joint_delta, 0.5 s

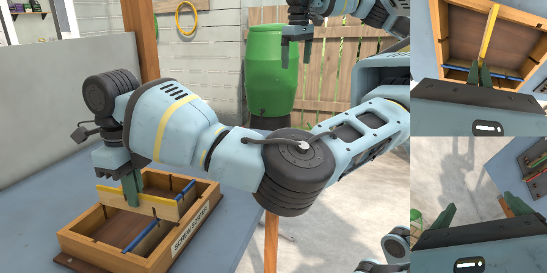R joints 154 6 -92 75 -62 99 -110, 504 15 1039, 0 0 -100, 0 100 0, 110. L joints 28 83 30 73 -104 113 4, 358 713 888, -4 -3 -100, 42 -91 1, 5. Torso joints 290. Base. Camera -111 894 1207, 73 -56 -38, -62 -78 -6

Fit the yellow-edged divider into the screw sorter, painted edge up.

L495504477493511478502495 B500500500
